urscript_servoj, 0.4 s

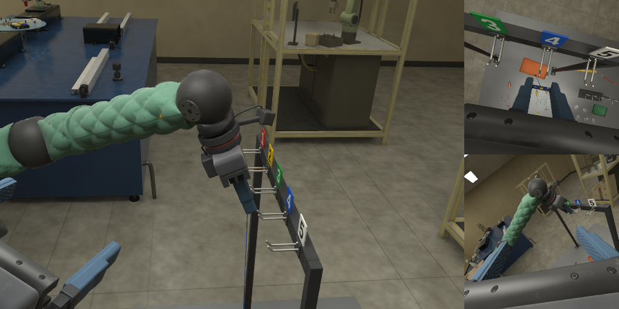R joints 31 64 51 137 -78 89 44, 383 -475 1587, 87 46 -16, 38 -85 -35, 110. L joints 96 -10 -65 71 -108 97 39, 761 -394 1413, 30 -25 -92, -64 -77 0, 29. Torso joints 780. Camera 245 -825 1838, 66 61 -45, 69 -72 5
servoj([0.5455, 1.1097, 0.8869, 2.3951, -1.3630, 1.5604, 0.7656]) # right
rq_move(0) # right
servoj([1.6800, -0.1796, -1.1274, 1.2449, -1.8767, 1.6912, 0.6726]) # left
rq_move(188) # left
set_torso([0.780])

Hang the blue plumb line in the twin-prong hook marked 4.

servoj([1.6905, -0.2022, -1.1346, 1.1930, -1.8874, 1.6676, 0.6360]) # left
rq_move(255) # left
